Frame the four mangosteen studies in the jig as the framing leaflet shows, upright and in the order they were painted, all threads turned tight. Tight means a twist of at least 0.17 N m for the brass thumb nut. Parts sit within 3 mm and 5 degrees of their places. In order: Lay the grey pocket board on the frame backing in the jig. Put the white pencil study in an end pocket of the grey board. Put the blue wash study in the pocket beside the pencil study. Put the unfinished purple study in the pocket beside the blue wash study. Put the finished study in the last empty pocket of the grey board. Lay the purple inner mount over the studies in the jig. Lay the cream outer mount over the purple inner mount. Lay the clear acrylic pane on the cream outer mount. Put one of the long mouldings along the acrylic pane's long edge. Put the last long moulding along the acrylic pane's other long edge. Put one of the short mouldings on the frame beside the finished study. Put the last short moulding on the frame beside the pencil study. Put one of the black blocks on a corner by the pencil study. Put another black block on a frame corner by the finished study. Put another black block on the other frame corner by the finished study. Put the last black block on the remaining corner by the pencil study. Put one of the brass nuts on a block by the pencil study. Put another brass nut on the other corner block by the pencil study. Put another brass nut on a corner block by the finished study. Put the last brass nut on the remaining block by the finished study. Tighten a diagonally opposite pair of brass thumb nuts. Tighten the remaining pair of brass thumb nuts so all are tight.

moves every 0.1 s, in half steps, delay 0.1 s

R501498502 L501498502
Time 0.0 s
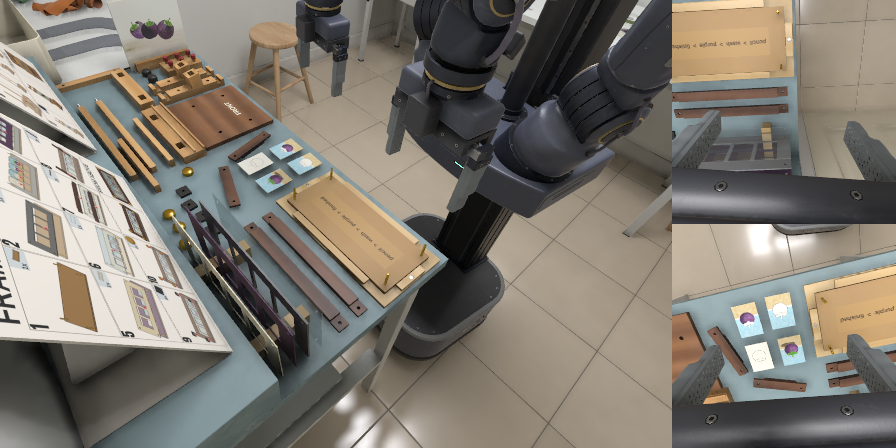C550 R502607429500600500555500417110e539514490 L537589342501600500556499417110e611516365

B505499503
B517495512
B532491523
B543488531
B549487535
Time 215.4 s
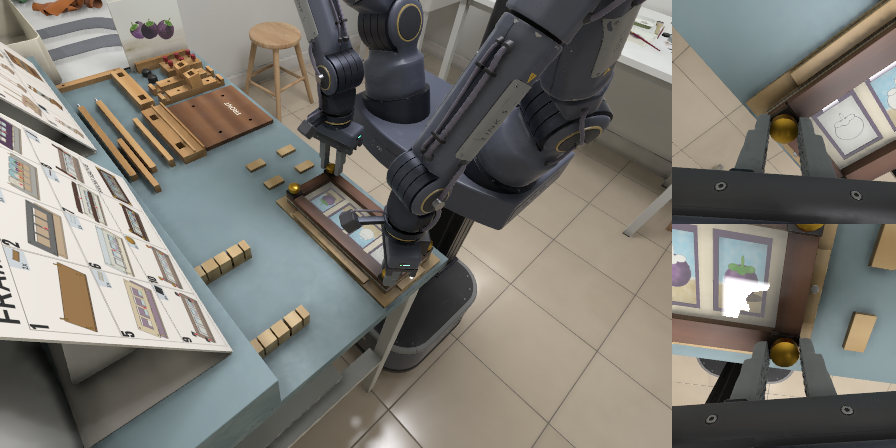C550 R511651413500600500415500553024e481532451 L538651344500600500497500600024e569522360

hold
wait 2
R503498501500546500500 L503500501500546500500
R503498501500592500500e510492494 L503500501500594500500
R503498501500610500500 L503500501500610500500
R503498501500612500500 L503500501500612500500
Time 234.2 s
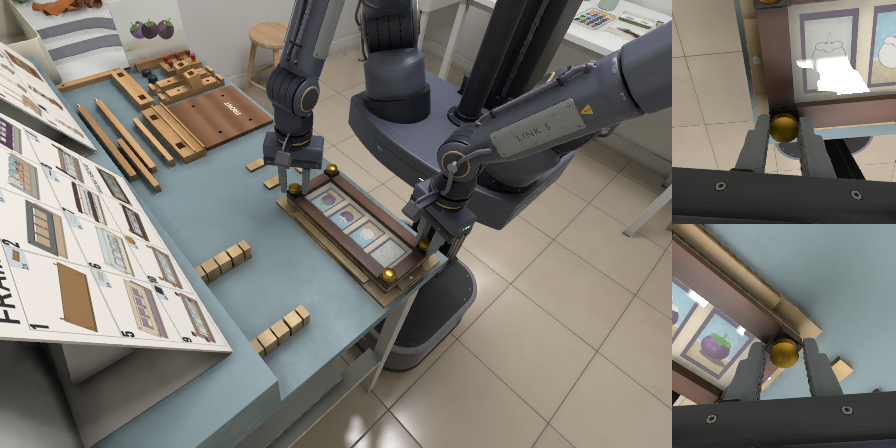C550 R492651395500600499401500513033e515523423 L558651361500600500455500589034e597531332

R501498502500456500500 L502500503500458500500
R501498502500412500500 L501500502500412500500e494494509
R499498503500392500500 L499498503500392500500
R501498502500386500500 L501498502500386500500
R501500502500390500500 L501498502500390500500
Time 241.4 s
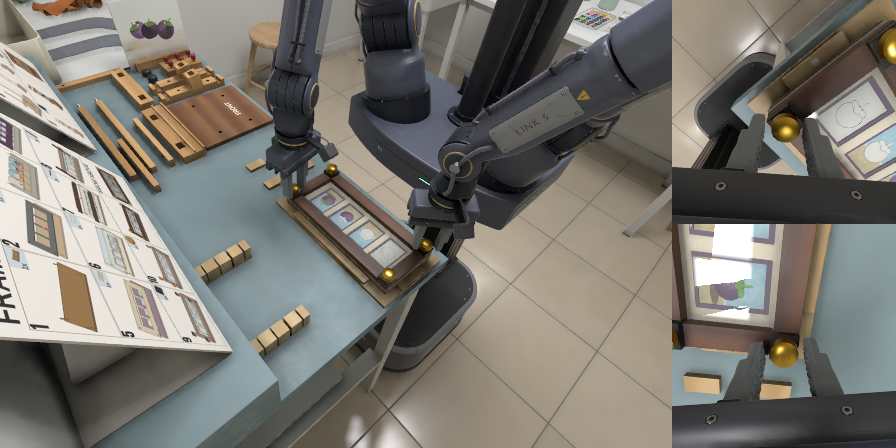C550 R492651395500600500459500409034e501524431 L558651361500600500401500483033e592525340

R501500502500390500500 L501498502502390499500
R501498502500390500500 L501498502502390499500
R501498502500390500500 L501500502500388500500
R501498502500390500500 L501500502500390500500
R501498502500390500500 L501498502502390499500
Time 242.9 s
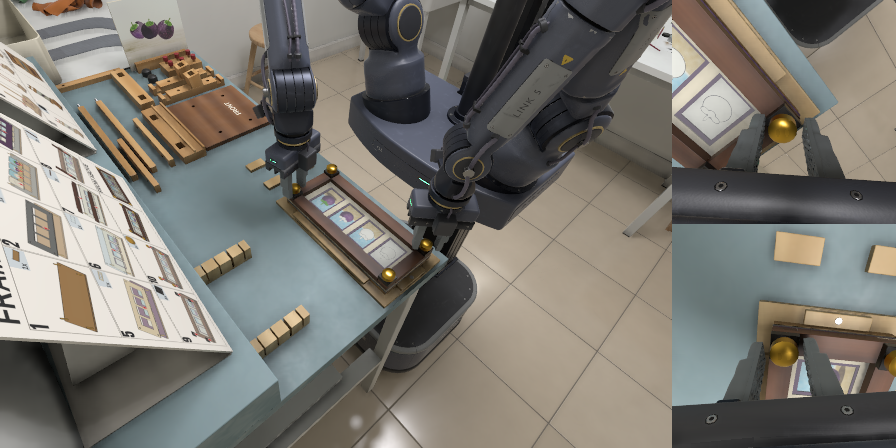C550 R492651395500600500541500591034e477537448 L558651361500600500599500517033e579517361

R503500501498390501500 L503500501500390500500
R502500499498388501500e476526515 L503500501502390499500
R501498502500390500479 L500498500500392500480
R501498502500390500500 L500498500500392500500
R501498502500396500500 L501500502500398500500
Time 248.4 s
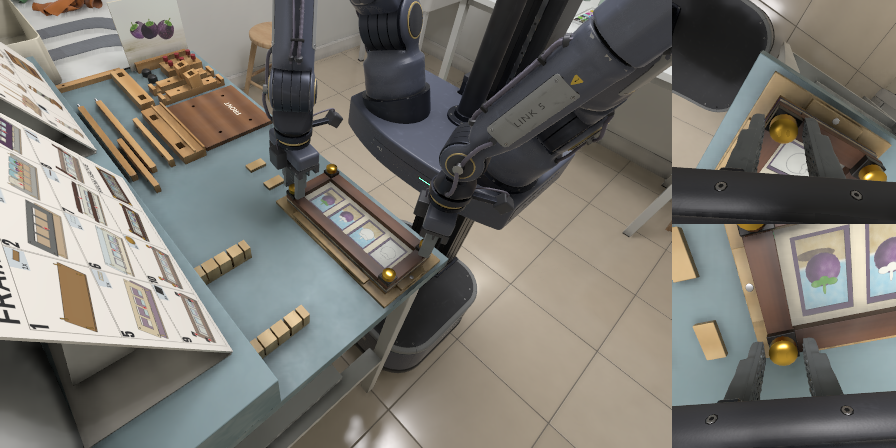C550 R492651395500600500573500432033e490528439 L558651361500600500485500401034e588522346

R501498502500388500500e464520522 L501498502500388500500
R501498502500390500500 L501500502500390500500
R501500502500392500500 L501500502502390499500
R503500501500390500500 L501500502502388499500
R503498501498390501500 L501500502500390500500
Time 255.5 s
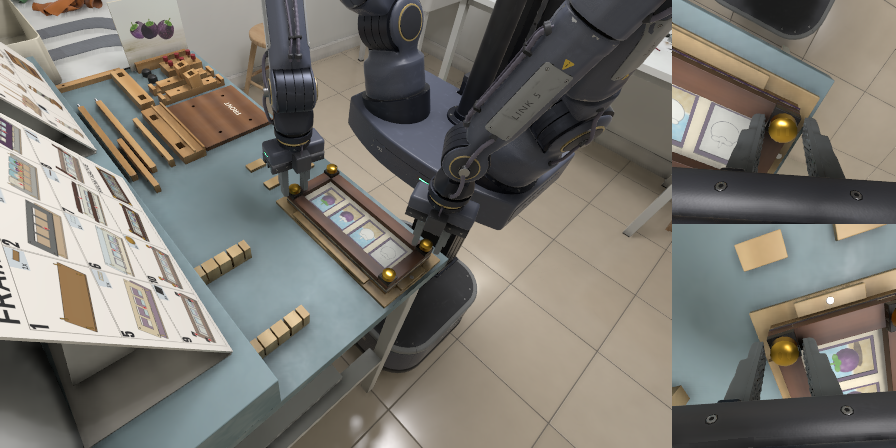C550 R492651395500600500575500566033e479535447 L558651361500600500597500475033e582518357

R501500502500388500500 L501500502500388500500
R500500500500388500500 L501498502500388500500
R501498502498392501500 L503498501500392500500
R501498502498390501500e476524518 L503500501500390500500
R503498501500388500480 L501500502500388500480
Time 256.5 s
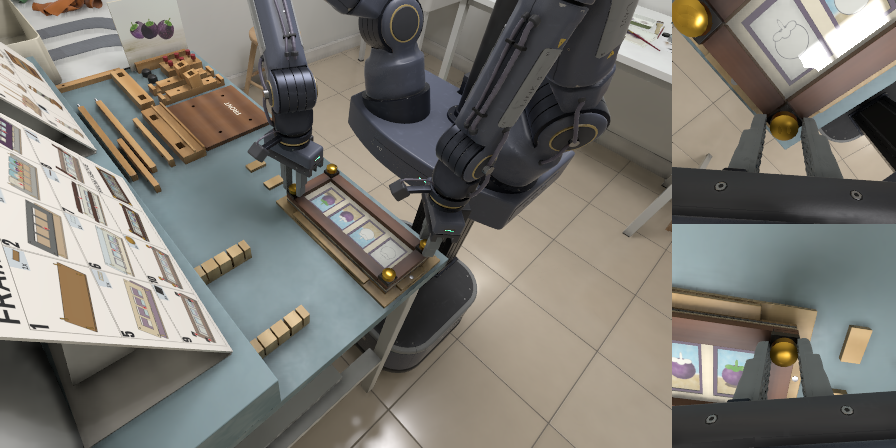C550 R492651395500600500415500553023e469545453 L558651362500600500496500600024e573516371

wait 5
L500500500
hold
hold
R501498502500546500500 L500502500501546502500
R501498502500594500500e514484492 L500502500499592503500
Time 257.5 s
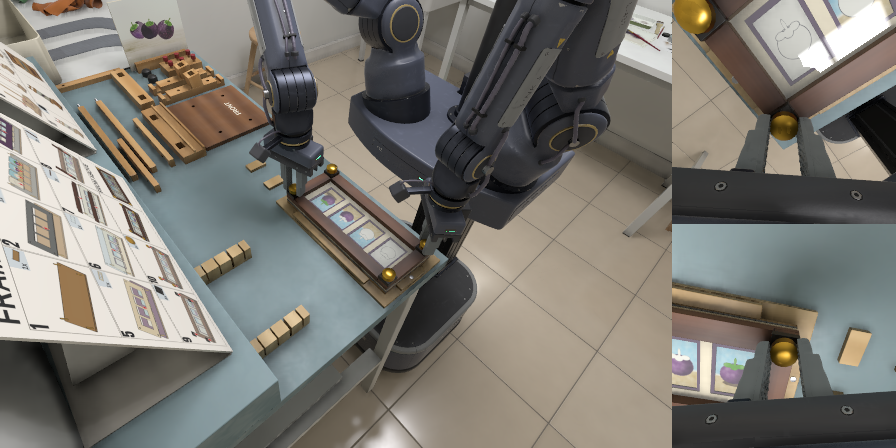C550 R492651395500600500417500556023e470544453 L558651361501600500501500600023e573516370

R503498501500610500500 L500502500498610501500
R503498501500612500500 L501500502500614500500
R503498501500610500500 L501500502500612500500e518506465
R503498501500612500500 L501500502501614502500
R502498499500610500500e518484487 L501500502501612502500
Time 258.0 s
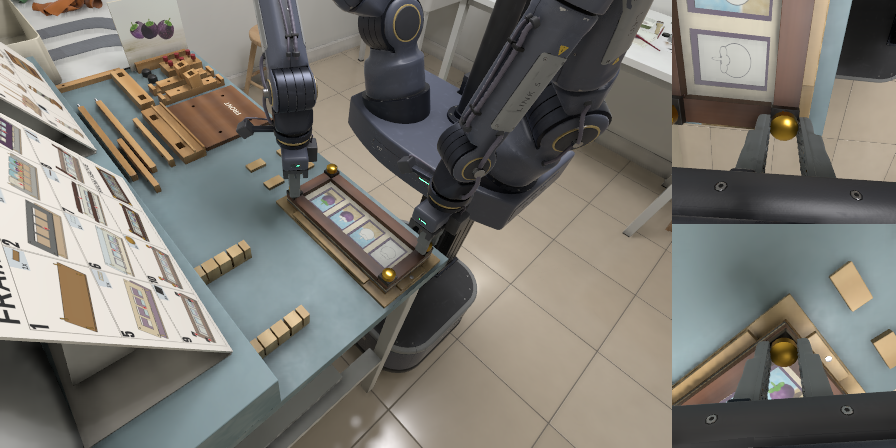C550 R491651395500600500506500600023e476538449 L558651361500600500586500551023e578517362

R502498499500612500500 L502500503500612500500
R502498499500610500500 L502500503498610501500
R502498499500610500500 L502500503500608500500
R502498499500610500500 L502500503500610500500
R502498499500612500500 L504500502500612500500
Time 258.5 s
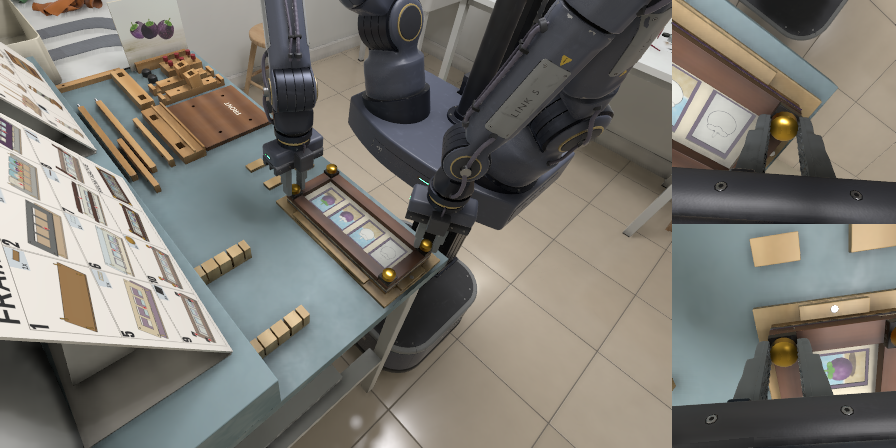C550 R491651395500600500589500545023e482533445 L558651361500600500587500451023e583519354

R502498499500612500500 L504500502500612500500
R502498499500612500500e523486483 L504500502500612500500
R502498499500612500500 L504500502500612500500
R502498499500610500500 L504500502500610500500
R500498500500612500500 L504500500500612500500
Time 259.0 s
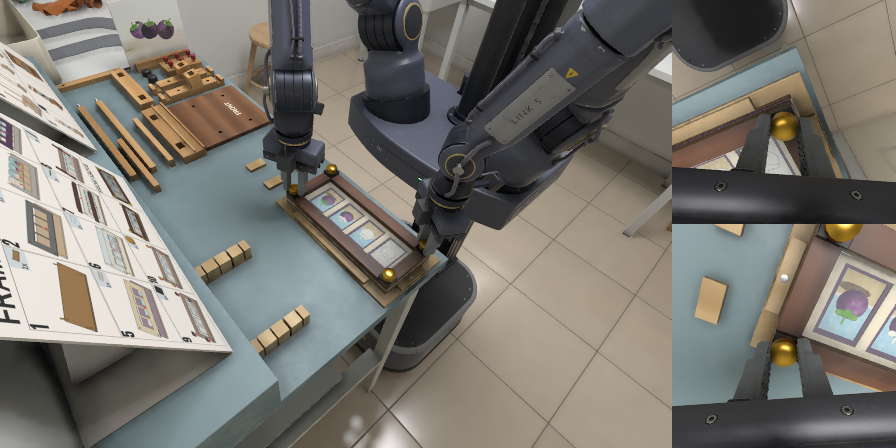C550 R492651395500600500584500445023e489528440 L558651361500600500501500400023e588522347

R500498500498612501500 L504500500500612500500
R500498500498612501500 L503500501498612501500
R500498500500612500500 L503500501497610499500
R500498500500614500500 L503500501497612499500
R500498500500612500500 L503500501500612500500
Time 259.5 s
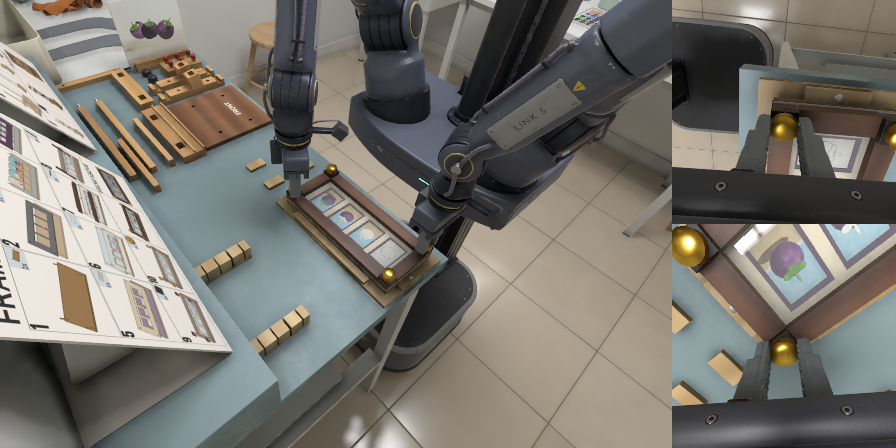C550 R492651395500600500494500400023e499525434 L558651361500600500415500448024e591525341

R501498502498612501500e529492479 L501500502500614500500
R501498502498610501500 L502500503498612501500e513516475
R501498502500612500500 L504500502498612501500
R501500502500612500500 L503500501500612500500
R501500502500614500500 L504500502500616500500
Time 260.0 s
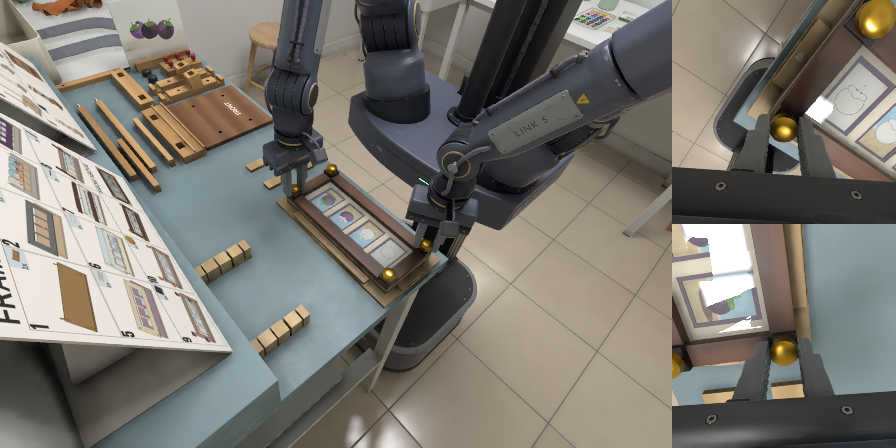C550 R492651395500600500411500455024e508523427 L558651361500600500412500548025e595529335

R501500502500604500500 L504500502500604500500
R501500502500564500500 L503500501500564500500
R501498502500524500500 L502500499500524500500
hold
hold
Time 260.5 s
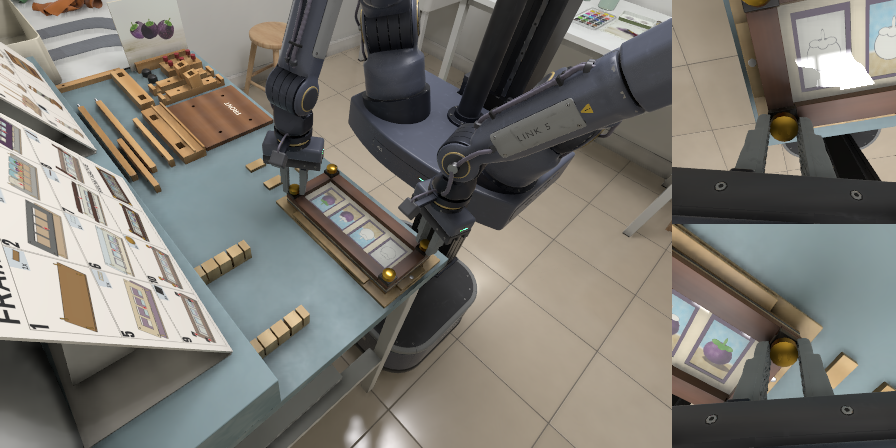C550 R492651395500600500401500514024e513523424 L558652361500600501456499590023e596530333

R501498502501500502510 L503500501498502501510
hold
hold
hold
R501498502500496500500 L499496503500496500500
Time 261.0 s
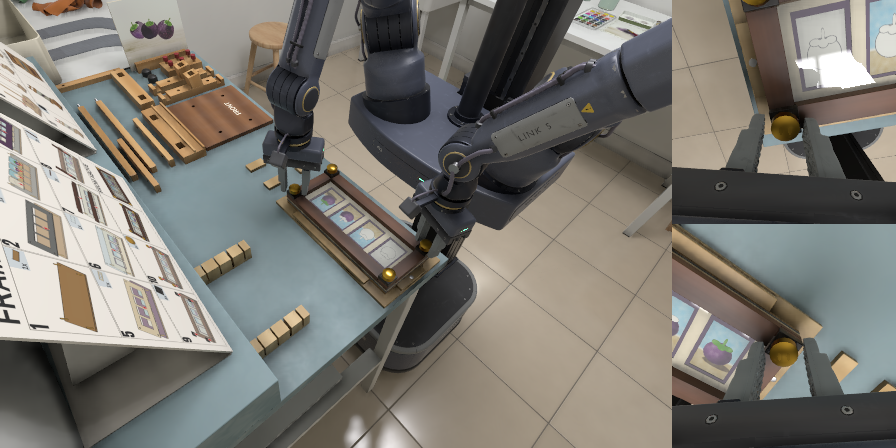C550 R492651395500600500401500514034e513523424 L558652361499600500456500590033e596530333

R501488502500484500500 L499488503500482500500
R502476503500470500500 L497476499500470500500
R511468510500462500500 L490466492500464500500
R523466521500460500500e501476547 L479464482500460500500
R541476538500460500500e505474549 L462476465500460500500
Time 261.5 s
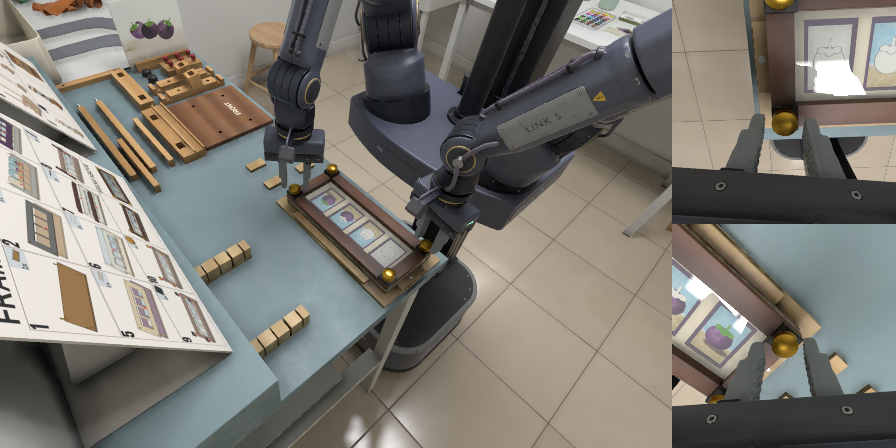C550 R493646396500600500400500491034e514519431 L556646360499600500437500578033e601526338

R556490552500462500500e514476541 L444492452500462500500
R564498557500462500500e520480535 L436500443502460499500
R560502554500462500500e517484527 L441502447500462500500
R550508546500462500500e508492514 L453506459500462500500
R536516534499462498500e501500497 L466514472500462500500
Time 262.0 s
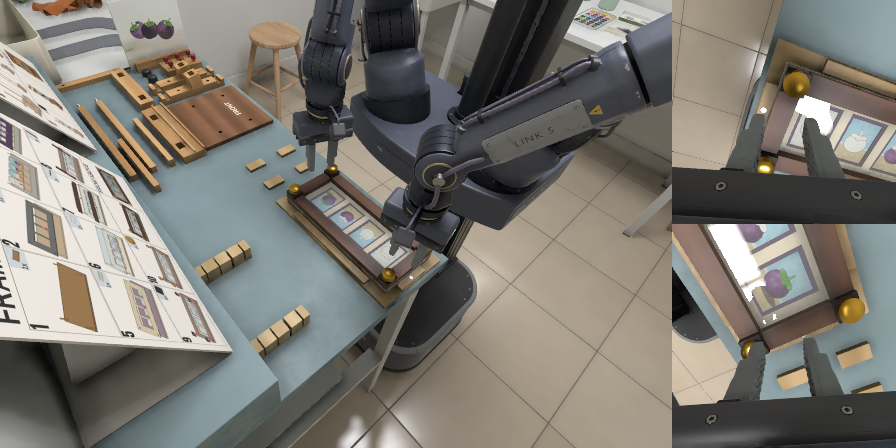C550 R508644410499600500410499456034e518514440 L542645347500600500413500550033e595531333

R518524517501462497500e490510480 L482522486498462501500
R506526506502462499500e482516471 L494526494498462501500
R504522502500462500500e482516476 L500522500500462500500
R502516503500456500500e483512485 L501516502500458500500
R501508502500434500500e477508498 L502508503500434500500
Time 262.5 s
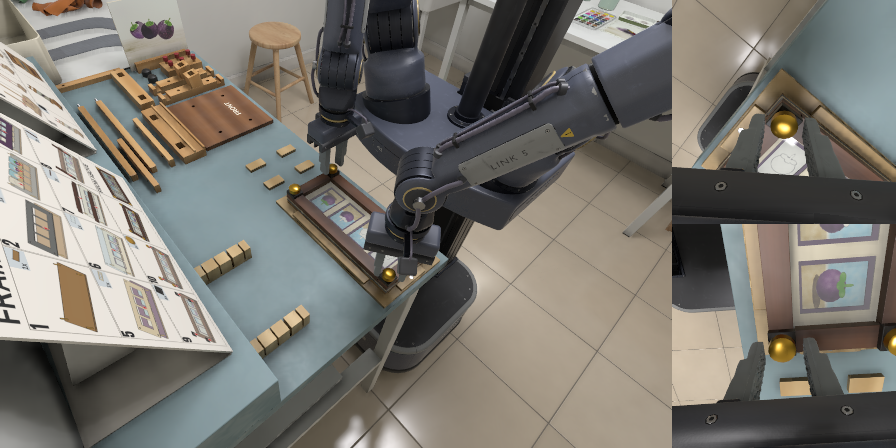C550 R511651413500600500432500426034e514517434 L538651343500600501401500515033e588533332

R500502500500410500500e471506511 L502500503500408500500
R501498502498396501500 L501498502500396500500
R499498503498394501500 L499498503500394500500
R501500502500394500500 L501498502502394499500
R501500502500396500479 L501498502502394499480
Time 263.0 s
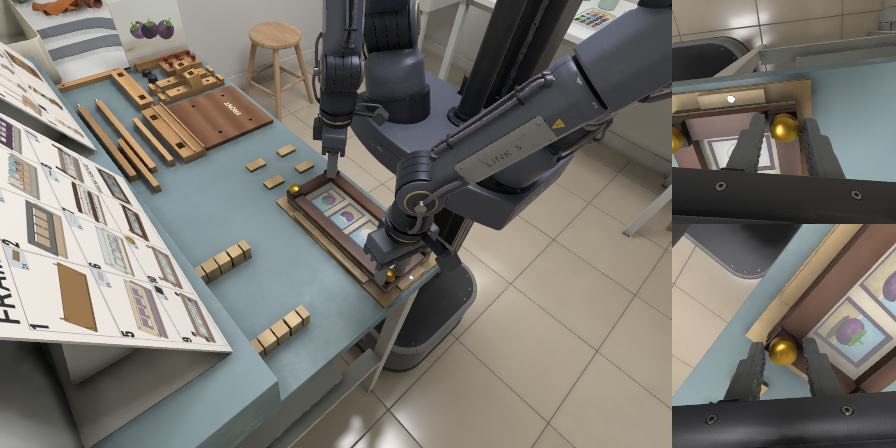C550 R511651413500600500514500401034e507519438 L538651344500600500426500433033e584529338

R501498502500398500500 L500500500500396500500
R501498502500402500500e461512517 L501498502500402500500
R500500500500438500500 L501498502500438500500
R500500500500478500500
hold
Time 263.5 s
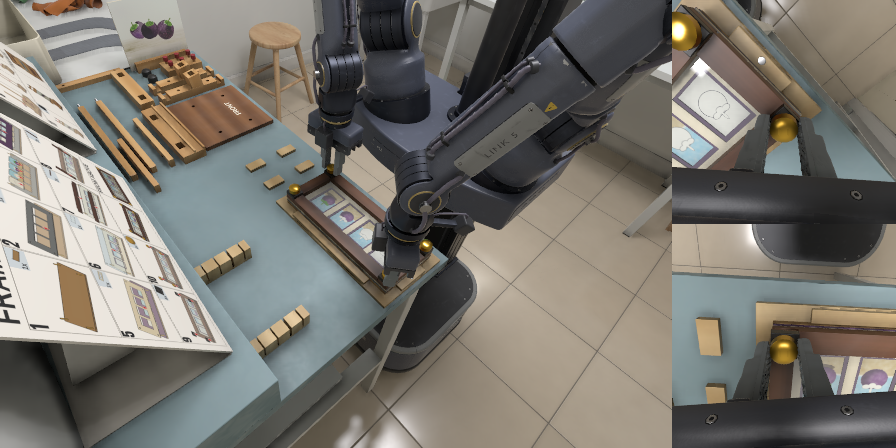C550 R511651413500600500579500438023e500520441 L538651344500600500493500400024e580526344

L501498502500500500500
hold
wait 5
R501500502500546500500 L501498502500546500500
R501500502500594500500 L501498502500594500500
R503500501500612500500 L501498502500612500500
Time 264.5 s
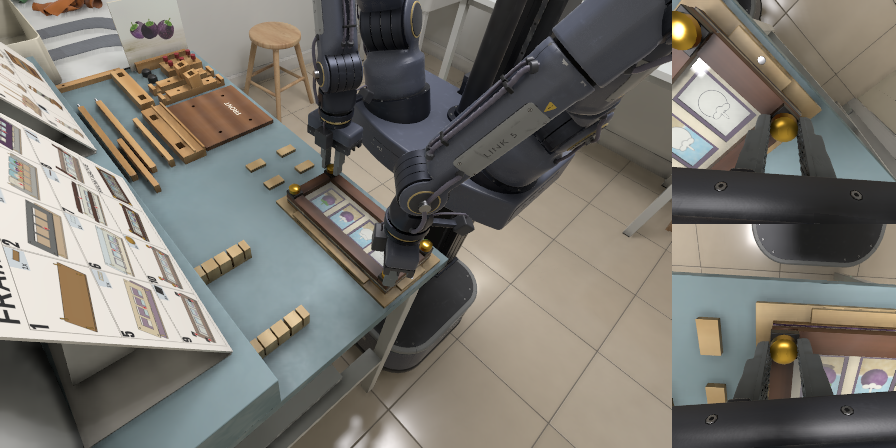C550 R511651413500600500563500423023e503519440 L538651344500600500471500404024e582528341

R503500501500614500500 L501498502500614500500
R503500501500614500500 L502498503498614501500
R502500499500606500500 L502498503498604501500
R502500499498568501500e516498492 L502498503500566500500
R499498498498526501500 L501498502500526500500
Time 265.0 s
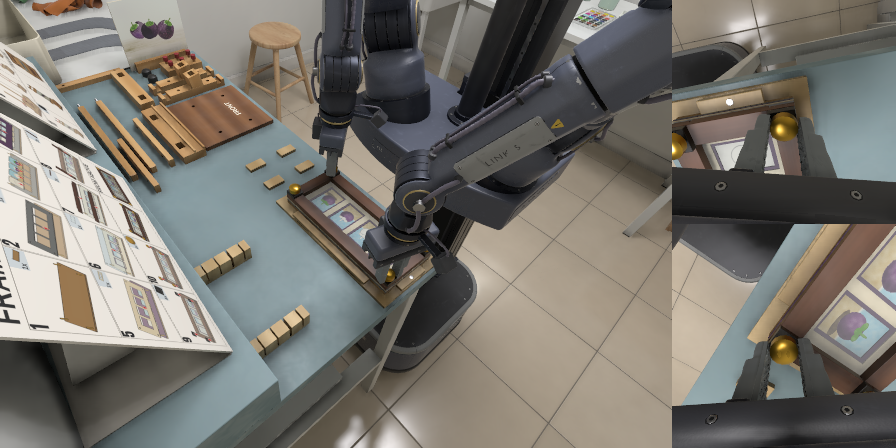C550 R511651413500600501470501405024e511518435 L538651344500600500404500471025e586531335

hold
hold
R502498499500504500500
R502498499500530500500
R502498499498552501500
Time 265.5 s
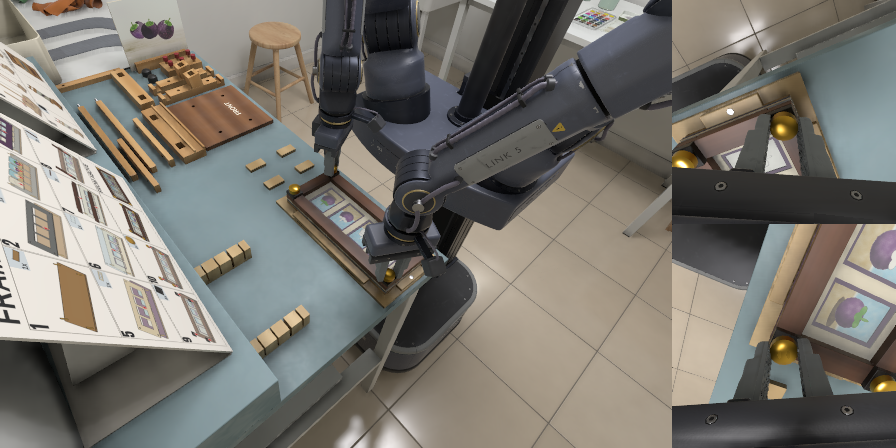C550 R511651413500600501463500407023e512518435 L538651344500600500403500476024e587531335

R502498499498540501500
hold
hold
R500500500499504498510 L503498501500500500510
L503498501500500500509
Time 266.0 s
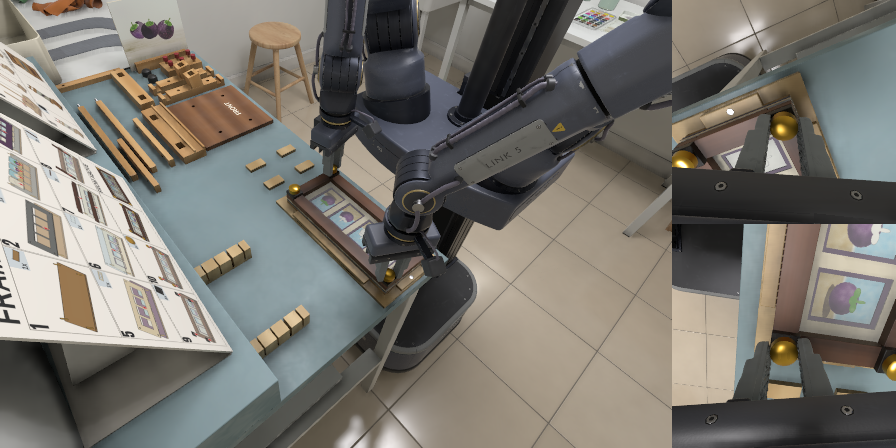C550 R511651413500600500443500418024e513517434 L538651344500600500403500476024e587532335

R500498500498502501500
hold
hold
hold
R502498503500496500500 L499498503500498500500
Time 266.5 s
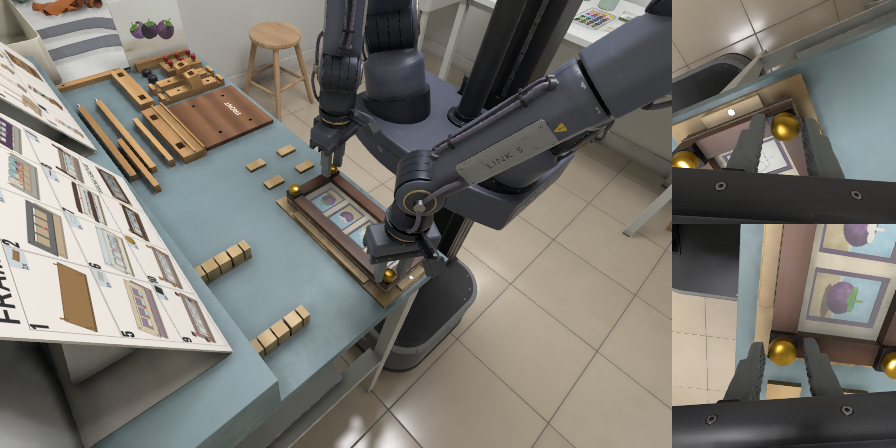C550 R511651413500600500442499418034e513517435 L538651344500600500403500476033e587531335

R501488502500484500500 L499488503500484500500
R498476501500470500500 L502476503500470500500
R490468492500462500500 L512466511500464500500
R479466482500460500500 L524466523500462500500
R460478466500462500500 L543478539500462500500
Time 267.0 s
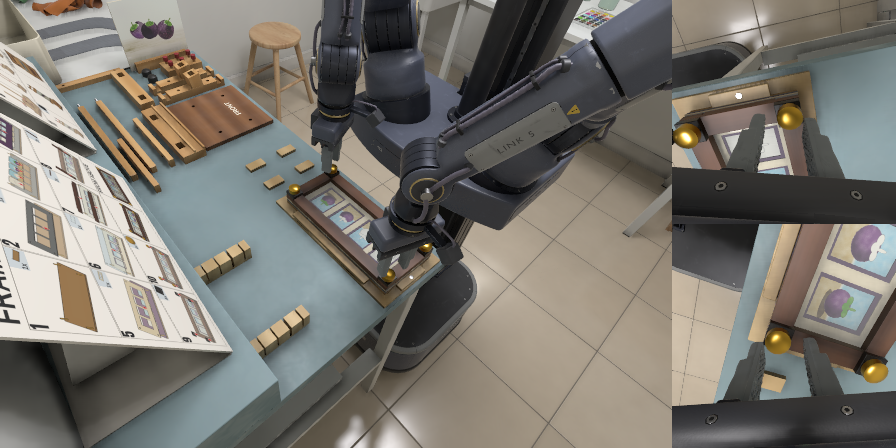C550 R509645411500600500466500406034e510515443 L540645346500600500413500452033e591526340

R443492451500462500500 L559492553500460500500
R437500445500462500500 L564498557500462500500
R440502446500462500500 L561502556502462499500
R456508459500462500500 L548508546502462499500
R469514472500460500500 L534516531502462499500
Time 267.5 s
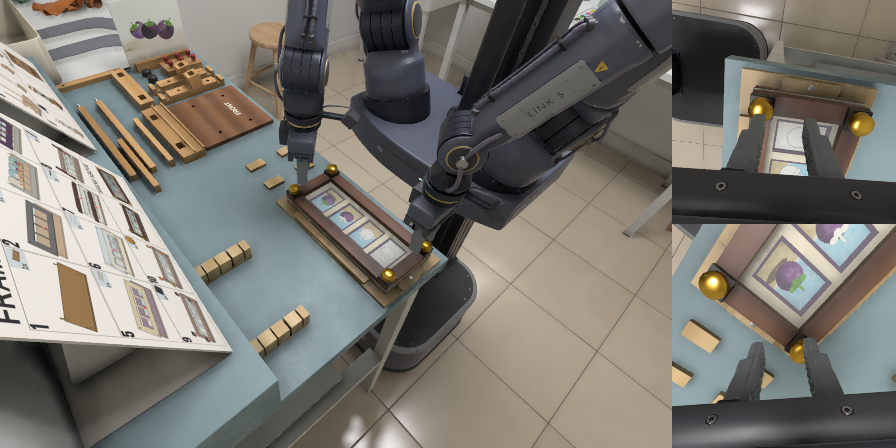C550 R494645397500600500502500400034e500521441 L555645359500600500436500423033e595519349

R482522486498462501500 L520524516502460499500e473504498
R494528494498462501500 L507528507500460500500e464510495
R501522502498462501500 L502522503500462500500e465508501
R501514502500460500500 L501514502500462500500e473504505
R504506502501450502500 L501506502500452500500
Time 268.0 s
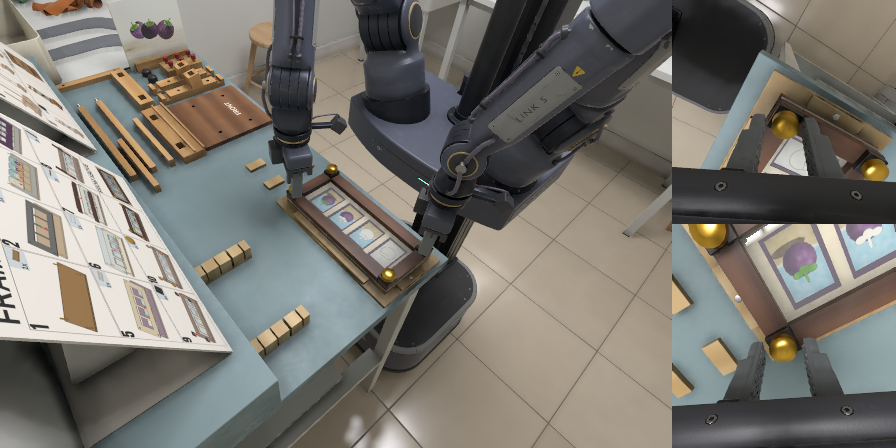C550 R492651395500600500538500408034e494526437 L558651362500600500468500405033e587520349

R501502502501442502479 L501502502500448500480
R501500502500436500500 L501500502500464500500
R501500502500440500500
R501498502500462500500e484508512
hold
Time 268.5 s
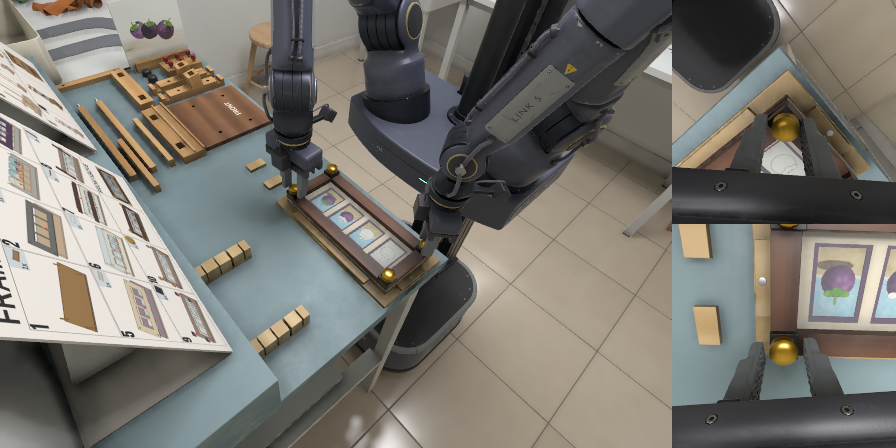C550 R492651395500600500578500438025e490528440 L558651361500600500493500400024e585520351

hold
hold
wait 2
R503498501498546501500 L501498502500546500500
R503498501498592501500 L501498502500594500500
R503498501500610500500 L501498502500610500500
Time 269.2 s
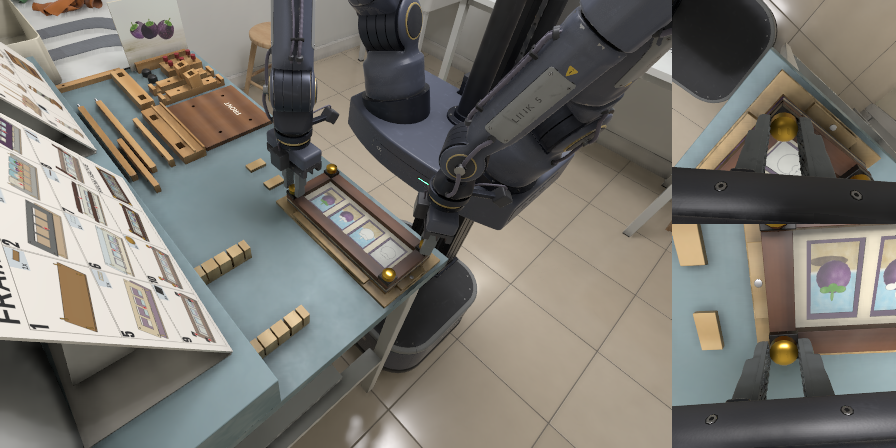C550 R492651395500600500554500416024e492527438 L558651361500600500461500408023e587521349

R502498499499612498500 L501498502498612501500
R502498499499612498500 L501500502498612501500
R502498499500606500500 L501500502500608500500
R502498499498564501500 L501500502500566500500
R501498497498524501500 L501500502500524500500
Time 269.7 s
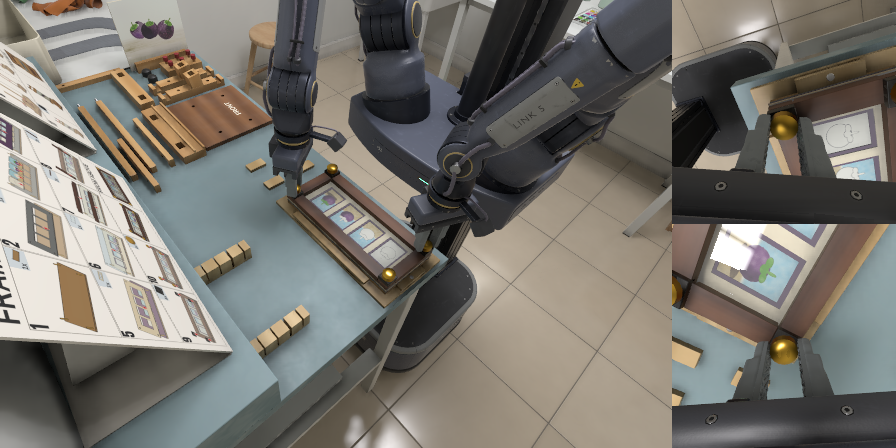C550 R492651396500600500468500405023e500524433 L558651361500600500404500474023e590524343

hold
hold
R501498497500500500522 L501500502500502500522
hold
hold
hold
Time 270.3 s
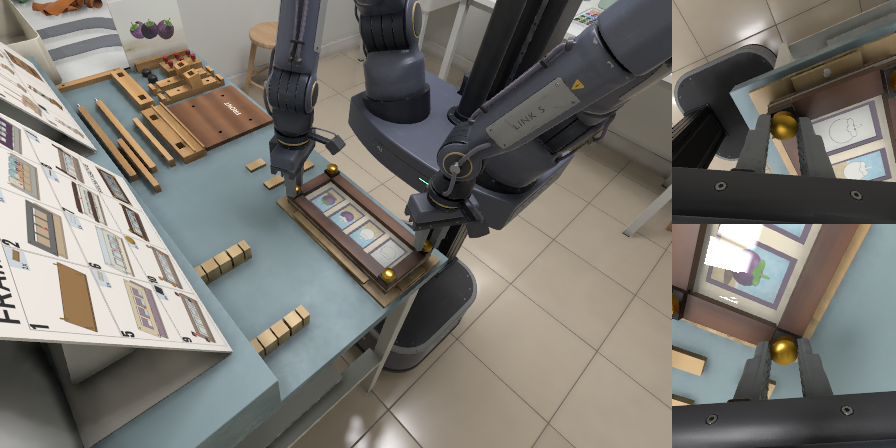C550 R492651395500600500465500406030e501524432 L558651362500600500403500476024e590524343

hold
hold
R500498504500498500535 L501496502500498500535
R500486504500488500500 L501484502500486500500
R502468503498478501500 L502466499500474500500
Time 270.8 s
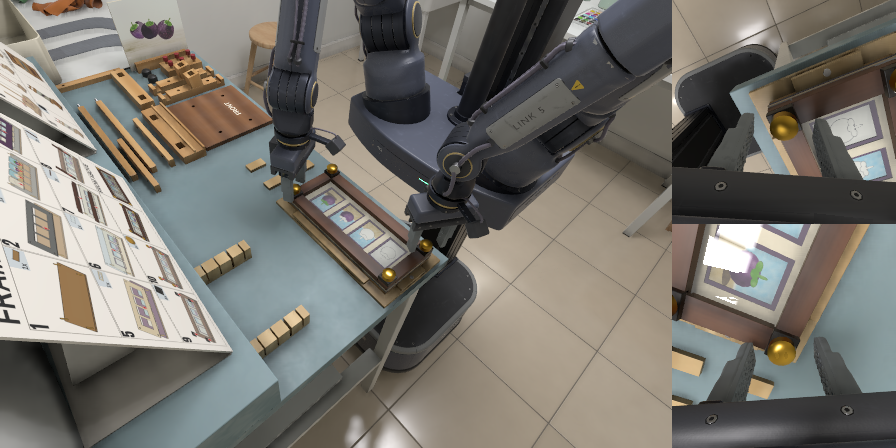C550 R492651395500600500467500406066e501524433 L558651362500600500403501474066e591523344

R504446510498474501500e500476552 L506442494498468501500
R506432517500472500500e506470570 L511424488498468501500
R510430539500472500500e515468580 L521418477500468500500
R516432559500474500500 L527416464502468499500
R519434571500474500500 L532414457500468500500
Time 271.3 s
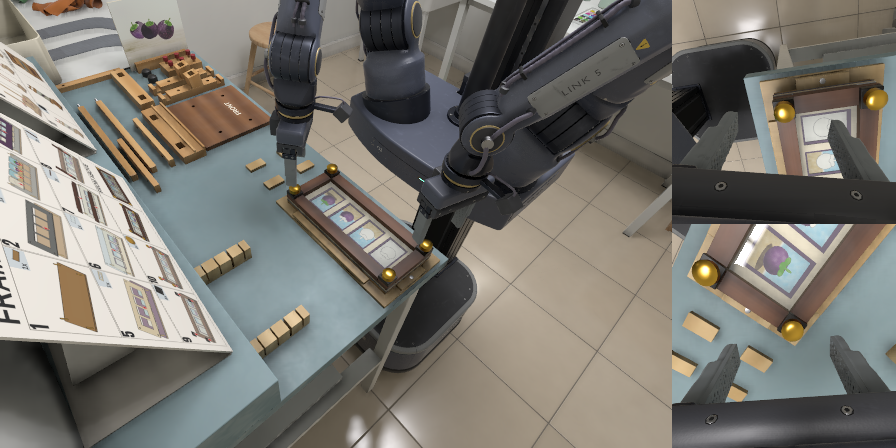C550 R493635401500600499491499400080e504515453 L561633357500600500415500447080e614514357

R519436575502474499500 L533416455500468500500
R520438577502474499500 L527432464500468500500
R517440572502474499500 L517454475500470500500
R516452559502472499500 L509476485500480500500
R511466540500474500500 L504492495
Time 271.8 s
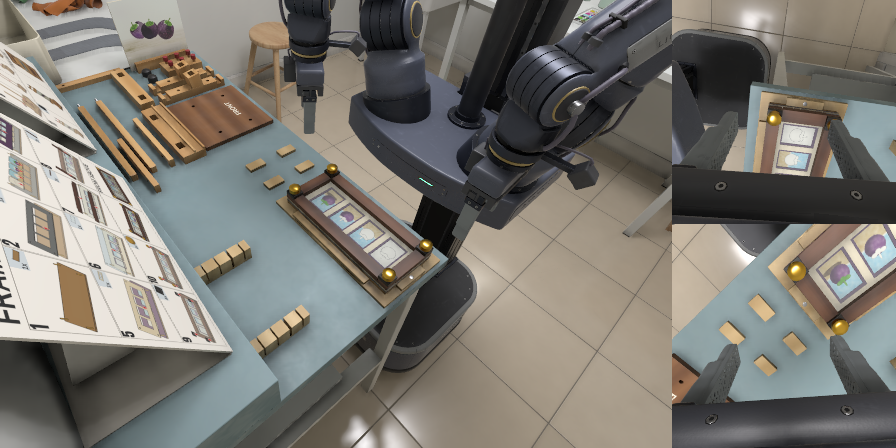C550 R498618421500600499516499401080e516511482 L567615348499600500433499425080e627511371

R506484520500486500500
R501496506502496499500
R501500502
hold
hold
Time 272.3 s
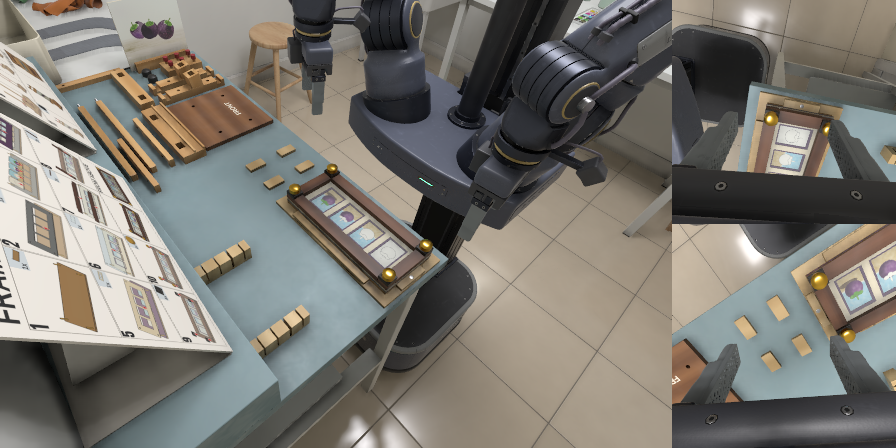C550 R499615424500600500526500403080e518511485 L567615348499600500434500425080e627511371

hold
hold
hold
hold
hold
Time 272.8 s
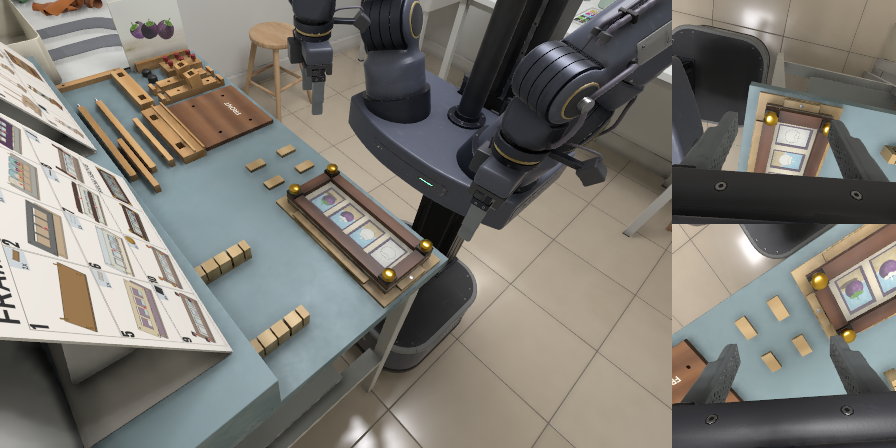C550 R499615424500600500526500403080e518511485 L567615348499600500434500425080e627511371

hold
hold
hold
hold
hold
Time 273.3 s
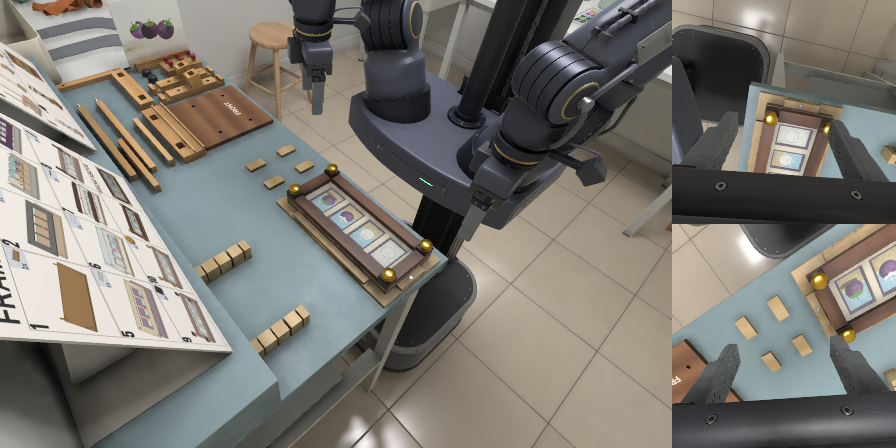C550 R499615424500600500526500403080e518511485 L567615348499600500434500425080e627511371

done
